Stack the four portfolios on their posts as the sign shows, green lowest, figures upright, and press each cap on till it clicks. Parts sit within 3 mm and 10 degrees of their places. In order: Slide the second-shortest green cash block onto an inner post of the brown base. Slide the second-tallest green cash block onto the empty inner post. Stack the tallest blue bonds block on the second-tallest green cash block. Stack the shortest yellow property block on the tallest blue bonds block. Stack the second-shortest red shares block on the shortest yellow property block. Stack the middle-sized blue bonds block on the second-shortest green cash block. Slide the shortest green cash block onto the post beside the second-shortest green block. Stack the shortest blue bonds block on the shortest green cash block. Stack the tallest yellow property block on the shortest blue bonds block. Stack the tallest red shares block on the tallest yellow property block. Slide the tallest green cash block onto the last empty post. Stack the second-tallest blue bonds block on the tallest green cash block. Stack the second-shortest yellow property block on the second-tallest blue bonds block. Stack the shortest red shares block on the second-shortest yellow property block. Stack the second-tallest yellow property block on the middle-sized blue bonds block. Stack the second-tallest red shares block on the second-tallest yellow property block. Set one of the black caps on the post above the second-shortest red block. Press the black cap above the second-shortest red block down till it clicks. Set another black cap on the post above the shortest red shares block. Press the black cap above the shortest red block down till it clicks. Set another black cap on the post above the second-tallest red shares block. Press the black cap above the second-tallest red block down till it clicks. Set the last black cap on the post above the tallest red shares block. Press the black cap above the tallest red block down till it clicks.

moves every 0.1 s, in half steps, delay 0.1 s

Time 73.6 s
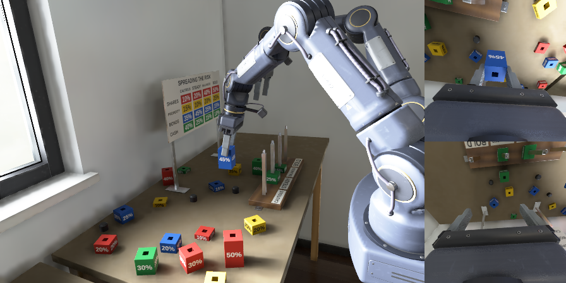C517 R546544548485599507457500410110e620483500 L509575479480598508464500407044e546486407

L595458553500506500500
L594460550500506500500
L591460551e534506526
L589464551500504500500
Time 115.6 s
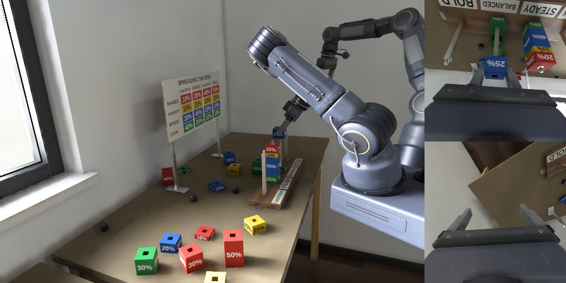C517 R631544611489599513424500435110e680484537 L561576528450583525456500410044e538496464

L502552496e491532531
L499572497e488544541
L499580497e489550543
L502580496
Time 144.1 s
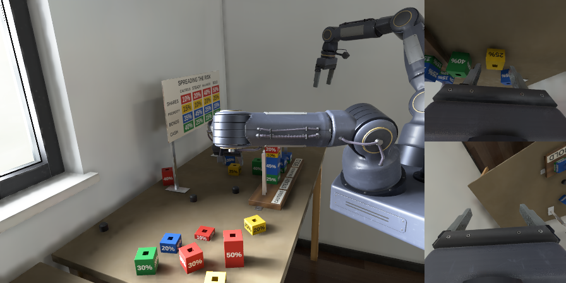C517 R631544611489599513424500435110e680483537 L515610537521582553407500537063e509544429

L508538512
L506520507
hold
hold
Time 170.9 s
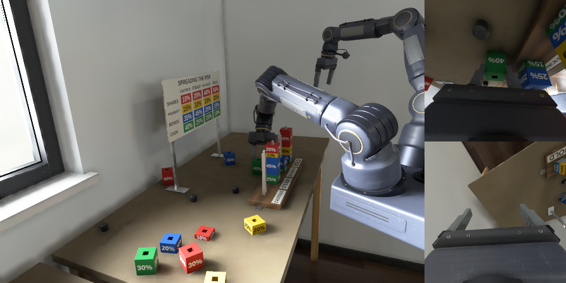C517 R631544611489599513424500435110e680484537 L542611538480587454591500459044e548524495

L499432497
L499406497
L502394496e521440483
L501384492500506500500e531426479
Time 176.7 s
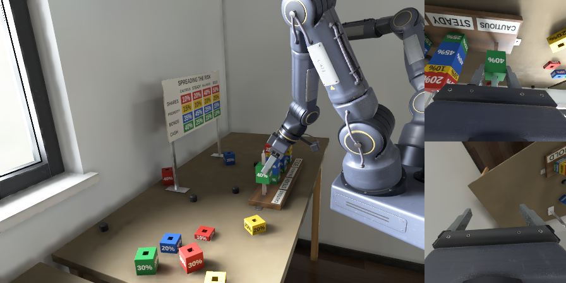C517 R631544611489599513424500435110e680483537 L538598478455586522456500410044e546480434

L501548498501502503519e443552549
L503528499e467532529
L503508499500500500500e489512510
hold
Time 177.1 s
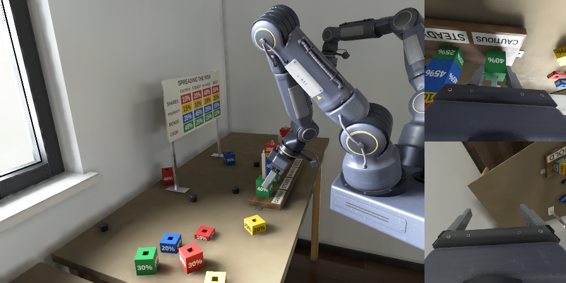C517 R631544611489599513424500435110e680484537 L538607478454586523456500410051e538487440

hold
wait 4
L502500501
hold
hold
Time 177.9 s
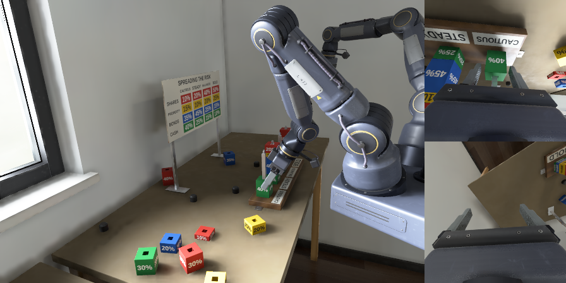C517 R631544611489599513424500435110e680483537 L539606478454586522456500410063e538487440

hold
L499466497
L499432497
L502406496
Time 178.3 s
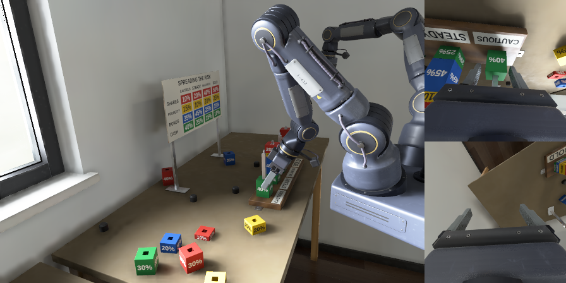C517 R631544611489599513424500435110e680483537 L538604478454586522456500410063e541484438

L501394498
L498388510500502500500
L494396524498508499500
L485424553497518497500
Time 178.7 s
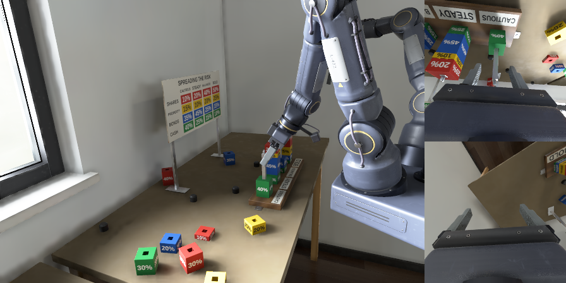C517 R631544611489599513424500435110e680483537 L538583479454586523456500410063e565471416

L477458582498528495500
L470494598496532494500
L467516604495534496500
L469528604497536497500
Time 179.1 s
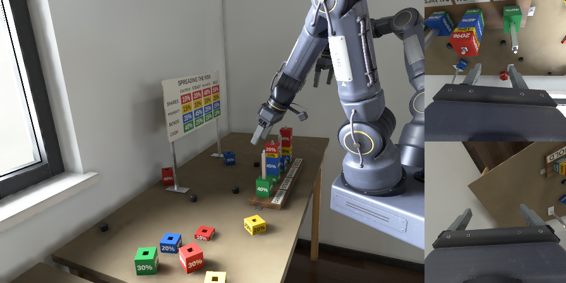C517 R631544611489599513424500435110e680484537 L533572495461588529441500420063e564471418

L471530601497536497500
L470530603497536497500
L470530603497534497500
L469530600496534498500
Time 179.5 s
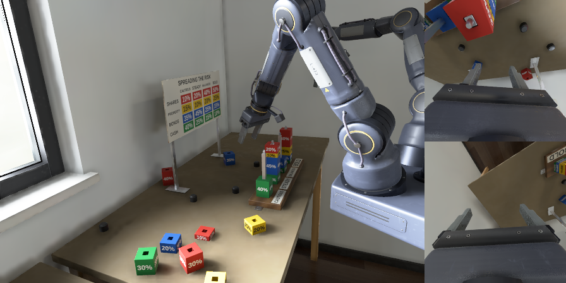C517 R631544611489599513424500435110e680483537 L526578517473590535422500438063e548478434

L471530601496534498500e431572568
L471532601496534498500
L471536599496532498500
L476538599496528498500
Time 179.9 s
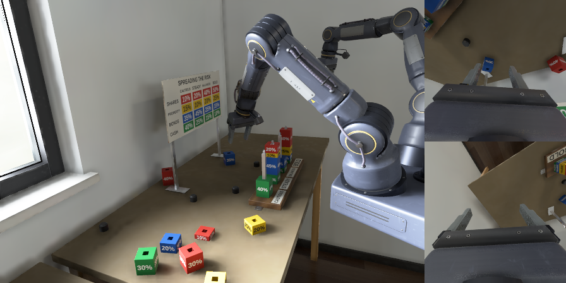C517 R631544611489599513424500435110e680483537 L519585539484591537409500459063e534493449

L479540598497524501500
L482540590497520501500
L486534575497516501500
L493520541500508500500
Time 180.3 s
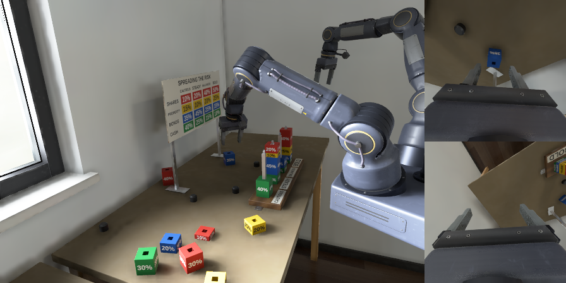C517 R631544611489599513424500435110e680483537 L514594560491593537403500476063e528511466

L500508515502504501500
hold
hold
L501498498
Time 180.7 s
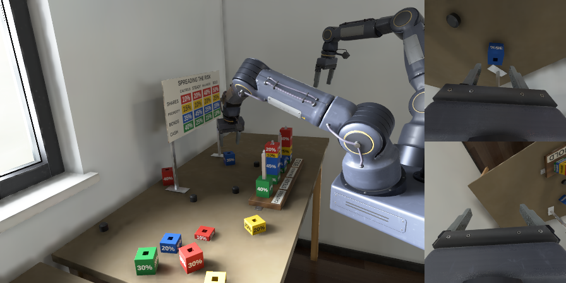C517 R631544611489599513424500435110e680483537 L513597566493593537402500481063e528517471

hold
L501502498
L501520503
L499542508
L499556513
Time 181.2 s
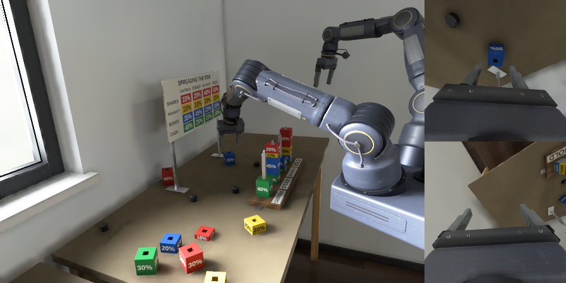C517 R631544611489599513424500435110e680483537 L513600567493593537402500481063e528517471

L498556514500498500491e497548523
L500552511
L499540508
L498522504
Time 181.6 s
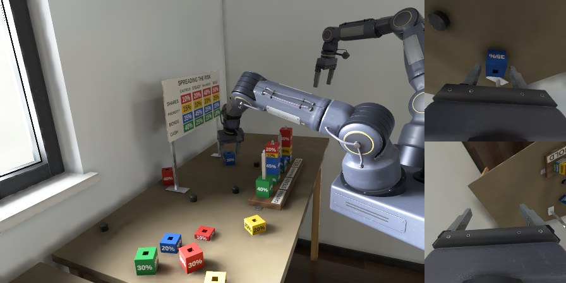C517 R631544611489599513424500435110e680483537 L512612570493593537402501480063e527527477

hold
hold
L501498498500500500479
hold
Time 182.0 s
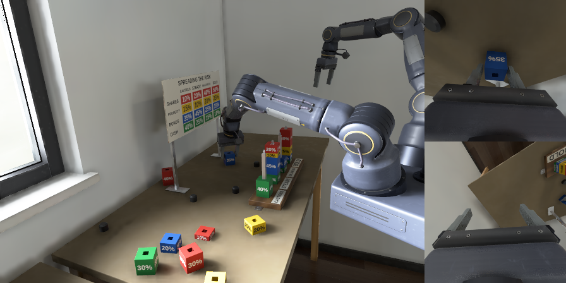C517 R631544611489599513424500435110e680483537 L512613570493593537402500480045e527528477

hold
hold
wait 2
L504470486500498500500
L507440470500494500500
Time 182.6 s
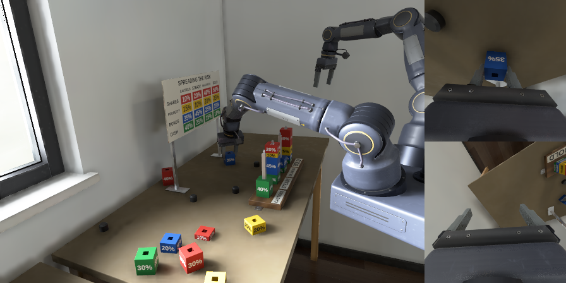C517 R631544611489599513424500435110e680483537 L512613570493593537402500480044e527528477

L509420449500486500500
L516420430500480500500
L522426416500478500500
L524434408500476500500
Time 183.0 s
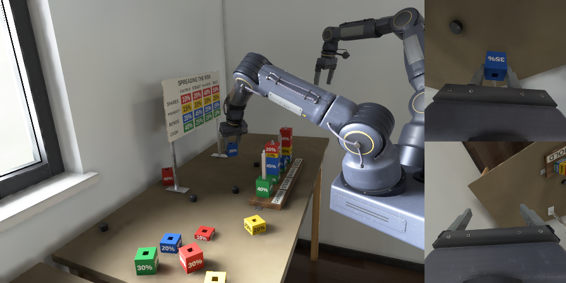C517 R631544611489599513424500435110e680483537 L515597558488593536405500469044e528513468

L524444406498474499500e526422433
L525446404498474499500
L525450399500474500500
L526450398500472500500
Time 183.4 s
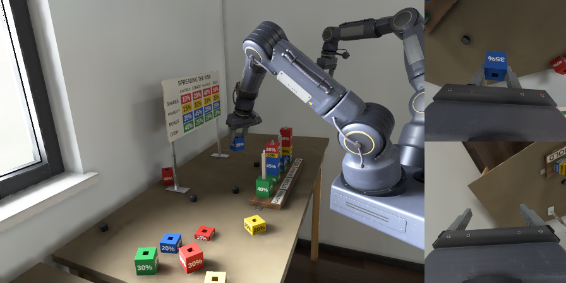C517 R631544611489599513424500435110e680484537 L521584536481593533414500450044e537490449

L528450398500472500500
L528452398498472499500
L527454400499472497500
L528452398499472497500
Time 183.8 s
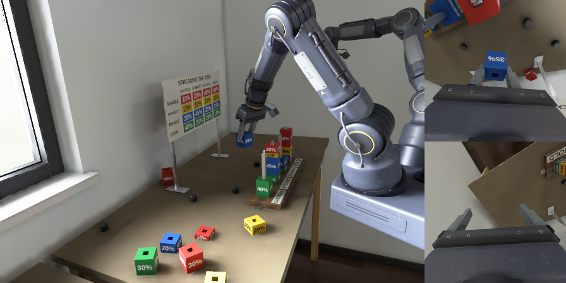C517 R631544611489599513424500435110e680484537 L526575517475593529424500435044e547480437

L528454398500472500500
L528456397500472500500
L529460395498472499500
L526466398498470499500
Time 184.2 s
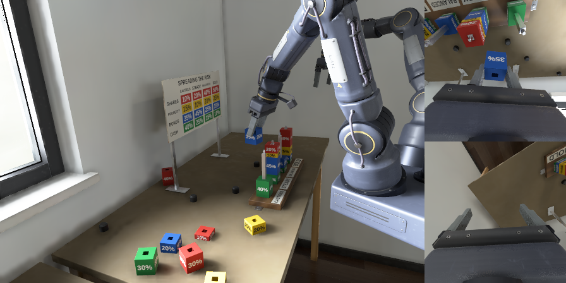C517 R631544611489599513424500435110e680484537 L532566496470593524439501421044e563472419

L524490412500472500500
L518512429500476500500
L510516463498486499500
L501508487
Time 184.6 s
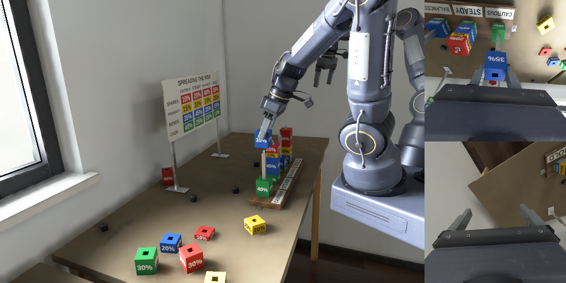C517 R631544611489599513424500435110e680484537 L537565479466593517455500411044e578470406

hold
L501500498
hold
hold
hold
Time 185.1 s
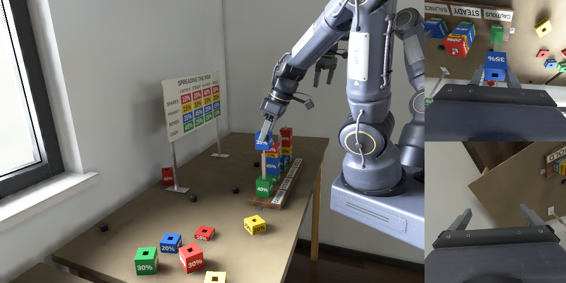C517 R631544611489599513424500435110e680484537 L537566479467593516456500410044e578470406

L501504498502500501500
L503508499
L503510499
L501508498
L501510498
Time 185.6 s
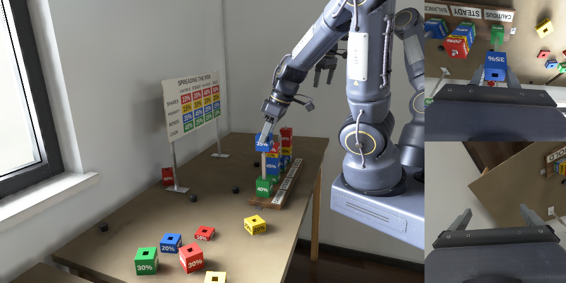C517 R631544611489599513424500435110e680484537 L537568479466593517456501410044e577470406

L501510498
L501510498
L501510498
L501510498
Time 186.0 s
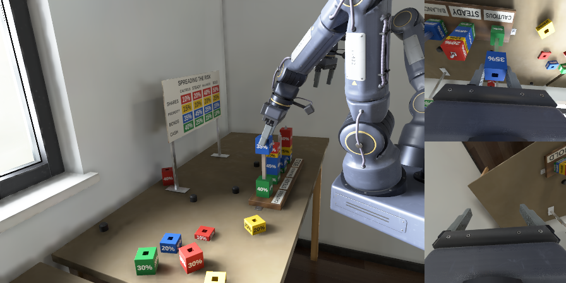C517 R631544611489599513424500435110e680484537 L537570479466593517456501410044e575470408

L501510498
hold
hold
hold
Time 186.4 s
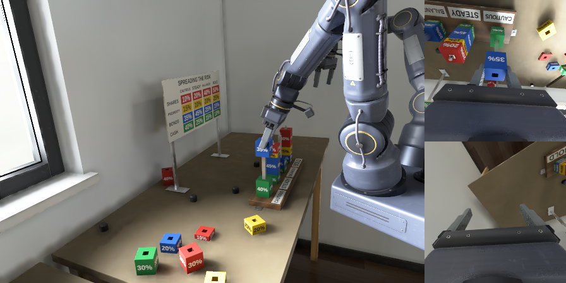C517 R631544611489599513424500435110e680484537 L537572479466593517456501410044e574470409

L501524498
L501550498
L499570497
L499574497
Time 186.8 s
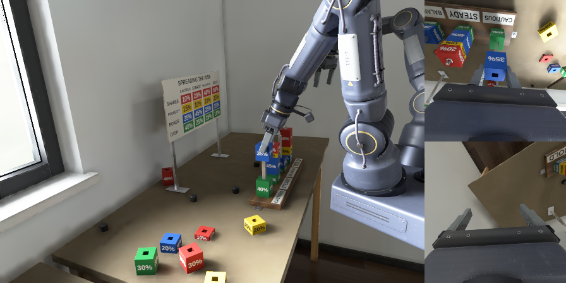C517 R631544611489599513424500435110e680484537 L537578479466593517456500410044e570471412

L502568496
L503554497500500500519
L503528499e465514524
hold
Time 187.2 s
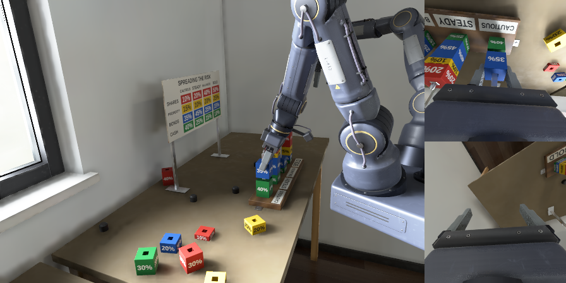C517 R631544611489599513424500435110e680484537 L537593479467593517456500410044e555475424

hold
L501498498
hold
hold
hold
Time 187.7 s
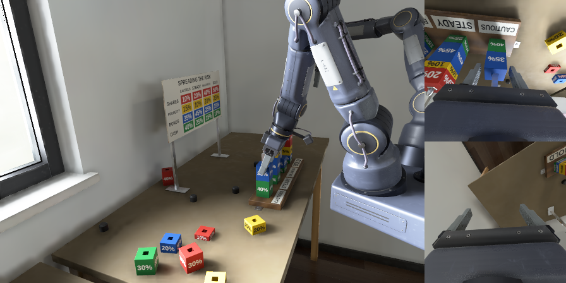C517 R631544611489599513424500435110e680484537 L537593479467593517456500410063e555475424

L490472502500498500500
L481442504500496500500
L469420501499494497500
L462412492499494497500
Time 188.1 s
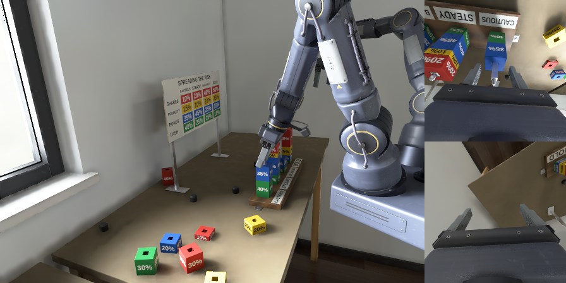C517 R631544611489599513424500435110e680484537 L534585479466593516458500409063e560473420

L454420471500492496500
L450438445498490495500
L449466423496490494500
L455494410498492495500
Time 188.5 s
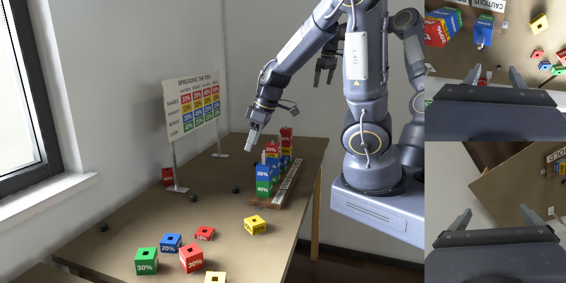C517 R631544611489599513424500435110e680484537 L524570471469594513464501407063e574470410

L460516403498492495500
L466528399497492497500
L468536400497492497500
L469538401499492497500
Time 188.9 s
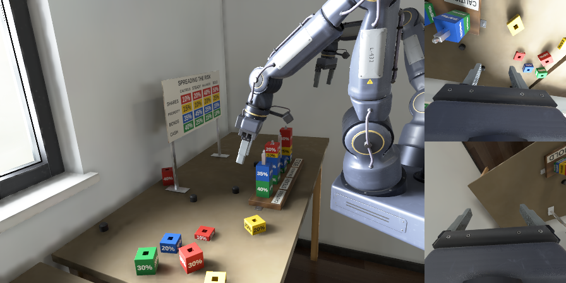C517 R631544611489599513424500435110e680484537 L516574451472595510470501405063e581469408

L469538401499492497500
L471538402497492497500
L471538404497492497500
L471540404497492497500
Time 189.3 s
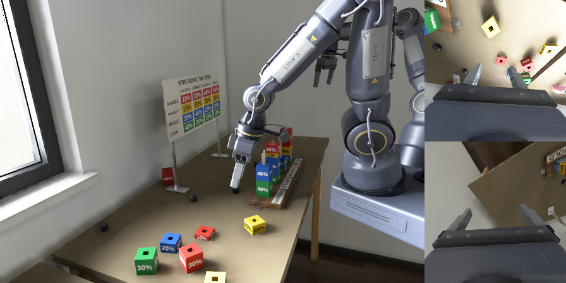C517 R631544611489599513424500435110e680484537 L510583430474596508476501403063e578469410

L470538406497494497500
L471540404497494497500
L471540404499494497500
L471540402499492497500
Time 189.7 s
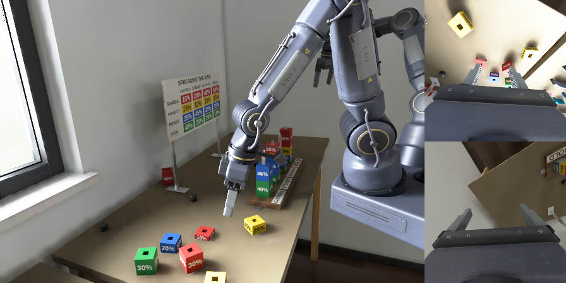C517 R631544611489599513424500435110e680484537 L503591410476597505481501402063e566471413

L471538404499492497500
L472538406499494497500
L476534417499494497500
L481528430499494497500
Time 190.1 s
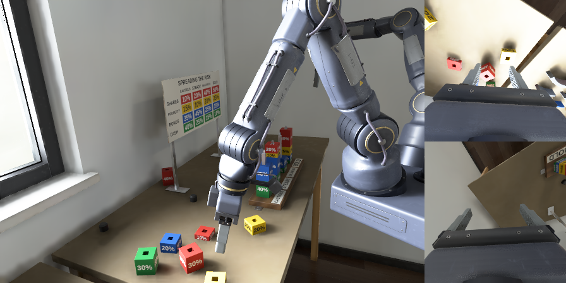C517 R631544611489599513424500435110e680484537 L497600390478598504486501401063e551479413

L487516455
L495504482
hold
L503500499
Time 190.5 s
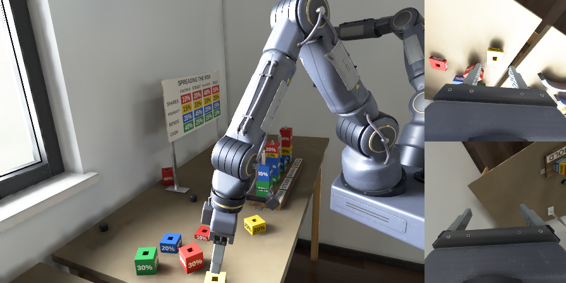C517 R631544611489599513424500435110e680484537 L495603382479598503488501401063e545484410

hold
hold
L502520501500502500500
L499544502500504500500
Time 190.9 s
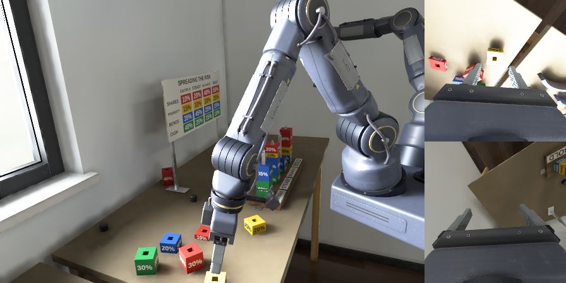C517 R631544611489599513424500435110e680484537 L495603382479598503488500401063e545484410

L497558501
L496560500500502500491
L495554502
L496542500
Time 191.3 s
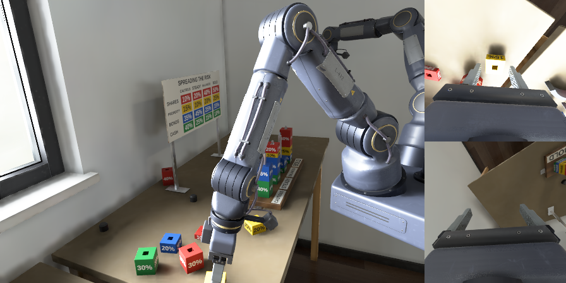C517 R631544611489599513424500435110e680484537 L494616383480598503486501401063e538490406

L498522499499500502500
hold
hold
L502498501500500500479
